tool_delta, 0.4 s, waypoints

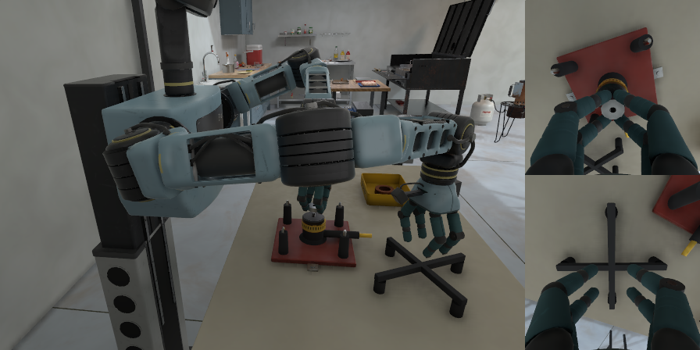R 314 379 566, 0 100 0, -30 0 95, 38, tips 19 -27 131, 19 28 131, -19 28 132, -19 -28 131. L 115 373 714, -1 100 0, 42 0 91, 1, tips 19 9 129, 19 -9 129, -19 -9 129, -19 10 129. Base. Camera 474, -1 38 93, 100 2 0

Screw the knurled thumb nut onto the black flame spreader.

R500500500500500500485t500506499i500490498m500491498r500510498 L500500510500500496499t499493496i500513493m500514493r500485493 B500500500
